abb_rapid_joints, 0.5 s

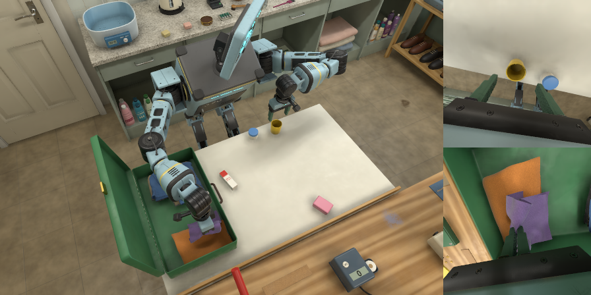R joints 130 34 -93 53 -87 89 -72, 690 -340 111, 10 1 -99, -99 -1 -10, 4. L joints 137 55 -87 140 -69 93 87, 324 201 128, -7 -1 -100, 2 -100 1, 80. Torso joints 321. Base. Camera 1115 -432 1240, -54 22 -81, 42 91 -3
T_ROB_R: MoveAbsJ [130.2,33.7,-92.8,52.6,-87.4,89.0,-71.5], vmax, fine, tool0;
T_ROB_R: g_MoveTo 3.9;
T_ROB_L: MoveAbsJ [137.3,54.7,-86.8,139.9,-69.2,92.9,87.1], vmax, fine, tool0;
T_ROB_L: g_MoveTo 80.1;
Set_torso [320.7];
Set_base [0.0,0.0,0.0];

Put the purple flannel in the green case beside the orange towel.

T_ROB_R: MoveAbsJ [127.0,28.0,-92.5,41.0,-88.8,83.7,-77.4], vmax, fine, tool0;
T_ROB_R: g_MoveTo 0.0;
